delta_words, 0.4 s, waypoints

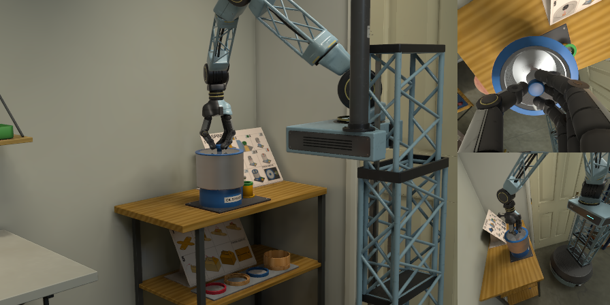R -48 319 2317, 2 100 2, 95 -2 30, 28, tips 0 -22 176, 30 10 175, 0 29 180, -30 10 175. Camera 569, 0 15 99, 100 2 0

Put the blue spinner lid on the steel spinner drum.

R right 1 open 15t500489500i500515502m500508499r500514502
